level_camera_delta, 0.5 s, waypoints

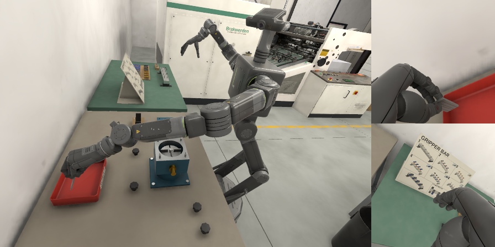R 70 275 1329, 0 100 0, -100 0 2, 96, tips 15 -12 123, 21 106 124, 4 106 125, -13 107 122, -28 104 102. L -311 522 417, -33 93 -13, 86 36 37, 0, tips 15 -40 125, 24 -54 126, 6 -56 125, -10 -43 56, -22 -42 51. Base. Camera 641, 7 54 84, 99 -13 0

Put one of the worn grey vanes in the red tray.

R499500500500500500500 L498538502501500499500t501490497i498505498m499505498r500500500l500500499 B500501500
